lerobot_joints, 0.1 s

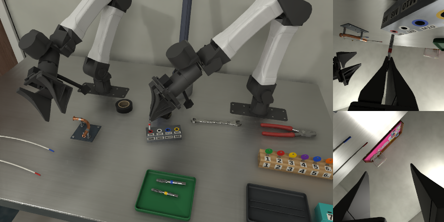R joints -25 -33 154 -1 52 18, 353 -307 117, 88 27 -39, -1 83 56, 75. L joints 61 -7 138 -10 100 8, 271 -37 85, 56 -65 -52, 75 66 -3, 5. Camera 859 136 621, -75 -17 -64, -22 98 0
{"right_j1.pos": -24.6, "right_j2.pos": -33.5, "right_j3.pos": 154.0, "right_j4.pos": -1.1, "right_j5.pos": 52.3, "right_j6.pos": 18.4, "right_grip.pos": 100, "left_j1.pos": 61.3, "left_j2.pos": -6.6, "left_j3.pos": 138.4, "left_j4.pos": -10.2, "left_j5.pos": 100.0, "left_j6.pos": 8.3, "left_grip.pos": 6}

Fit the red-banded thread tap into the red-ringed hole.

{"right_j1.pos": -24.6, "right_j2.pos": -33.5, "right_j3.pos": 154.0, "right_j4.pos": -1.1, "right_j5.pos": 52.3, "right_j6.pos": 18.4, "right_grip.pos": 100, "left_j1.pos": 61.3, "left_j2.pos": -6.4, "left_j3.pos": 138.7, "left_j4.pos": -10.7, "left_j5.pos": 100.0, "left_j6.pos": 8.3, "left_grip.pos": 0}
